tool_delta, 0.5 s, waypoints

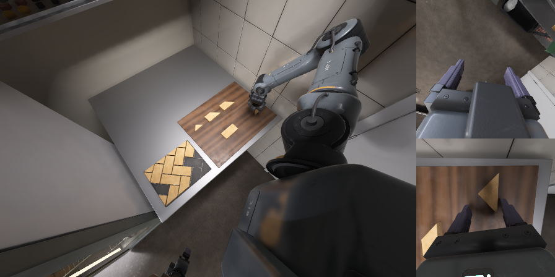R 316 774 553, 25 91 33, 79 0 -61, 67. L -117 804 -279, 0 100 0, 43 0 90, 94. Base. Head -64 67. Camera 841, 0 92 39, 100 0 0

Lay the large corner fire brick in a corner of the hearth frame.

R528509512491502520500 L500500500 B500500500 E500500
